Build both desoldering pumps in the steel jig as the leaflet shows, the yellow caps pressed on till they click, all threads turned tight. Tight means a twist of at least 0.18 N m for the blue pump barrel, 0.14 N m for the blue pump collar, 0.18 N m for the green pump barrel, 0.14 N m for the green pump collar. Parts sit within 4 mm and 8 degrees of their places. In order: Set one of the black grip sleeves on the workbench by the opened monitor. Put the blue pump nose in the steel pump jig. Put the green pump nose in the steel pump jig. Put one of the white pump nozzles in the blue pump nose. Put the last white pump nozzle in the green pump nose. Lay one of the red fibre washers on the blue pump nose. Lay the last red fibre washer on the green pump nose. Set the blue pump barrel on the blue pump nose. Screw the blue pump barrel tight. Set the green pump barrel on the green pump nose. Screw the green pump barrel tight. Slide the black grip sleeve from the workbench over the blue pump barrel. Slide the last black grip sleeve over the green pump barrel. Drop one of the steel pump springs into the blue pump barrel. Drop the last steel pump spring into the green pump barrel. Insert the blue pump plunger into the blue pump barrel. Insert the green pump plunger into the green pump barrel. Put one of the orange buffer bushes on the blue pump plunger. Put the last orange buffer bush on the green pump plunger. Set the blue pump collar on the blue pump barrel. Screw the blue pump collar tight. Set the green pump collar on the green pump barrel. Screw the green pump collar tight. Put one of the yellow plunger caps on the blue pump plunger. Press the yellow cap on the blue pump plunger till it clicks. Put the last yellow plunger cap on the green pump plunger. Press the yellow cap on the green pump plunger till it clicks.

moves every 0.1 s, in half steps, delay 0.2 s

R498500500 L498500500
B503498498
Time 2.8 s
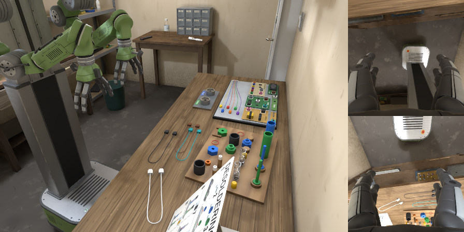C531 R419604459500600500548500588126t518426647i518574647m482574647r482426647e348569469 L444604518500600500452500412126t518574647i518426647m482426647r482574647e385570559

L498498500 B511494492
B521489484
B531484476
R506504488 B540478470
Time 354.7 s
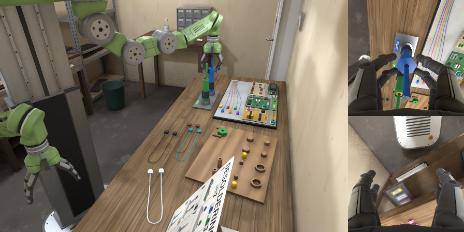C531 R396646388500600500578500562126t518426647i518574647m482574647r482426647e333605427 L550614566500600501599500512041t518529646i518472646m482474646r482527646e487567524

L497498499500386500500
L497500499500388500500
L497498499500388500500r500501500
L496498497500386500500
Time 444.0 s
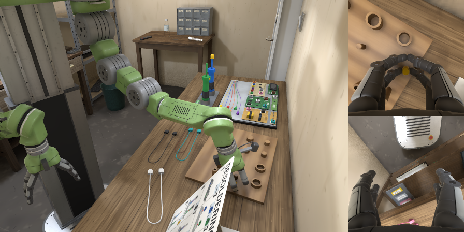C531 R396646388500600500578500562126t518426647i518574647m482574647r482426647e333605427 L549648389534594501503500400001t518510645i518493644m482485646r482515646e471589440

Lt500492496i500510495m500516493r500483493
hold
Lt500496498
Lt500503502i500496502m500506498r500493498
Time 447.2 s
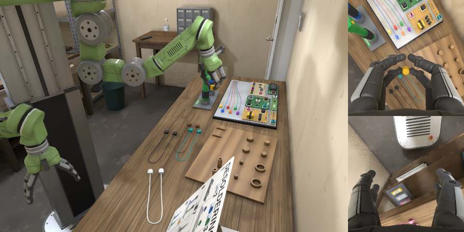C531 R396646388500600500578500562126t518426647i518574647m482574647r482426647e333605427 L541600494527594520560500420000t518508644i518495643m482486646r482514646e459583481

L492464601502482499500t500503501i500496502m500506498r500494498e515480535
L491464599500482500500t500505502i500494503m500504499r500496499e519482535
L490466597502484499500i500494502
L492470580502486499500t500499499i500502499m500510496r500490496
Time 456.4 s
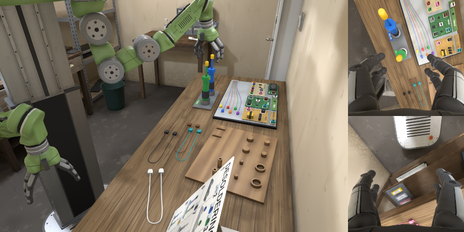C531 R396646388500600500578500562126t518426647i518574647m482574647r482426647e333605427 L543585530521595524575500434090t518553647i518447647m482447647r482553647e469567497

L533466431490500508500
L527470441490500510500
L518478458494500506500
L507486480497500502500
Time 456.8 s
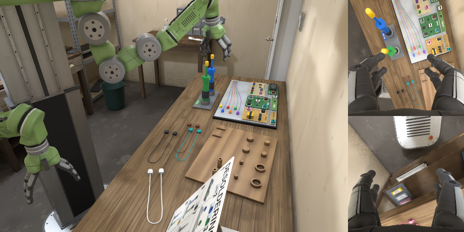C531 R397646388500600500578500562126t518426647i518574647m482574647r482426647e333605427 L549579517517596521575501434090t518553647i518447647m482447647r482553647e474560492

L499494494
L496498500
hold
hold
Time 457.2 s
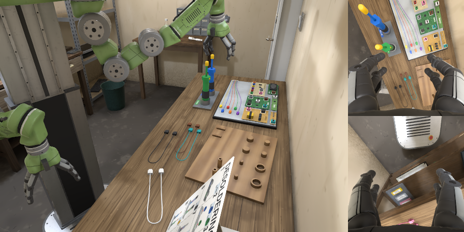C531 R396646388500600500578500562126t518426647i518574647m482574647r482426647e333605427 L550578515517597520575500434090t518553647i518447647m482447647r482553647e475558491

hold
hold
hold
hold
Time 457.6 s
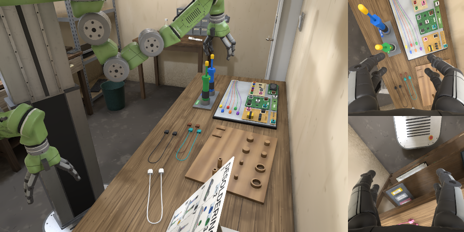C531 R396646388500600500578500562126t518426647i518574647m482574647r482426647e333605427 L550578516517597520575500434090t518553647i518447647m482447647r482553647e475558491

hold
hold
hold
hold
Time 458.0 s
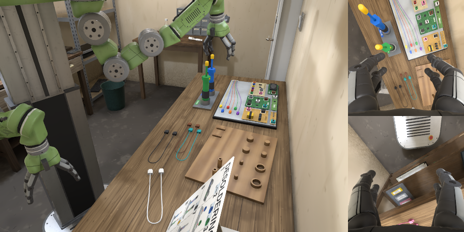C531 R396646388500600500578500562126t518426647i518574647m482574647r482426647e333605427 L550578516517597520575500434090t518553647i518447647m482447647r482553647e475558491

done
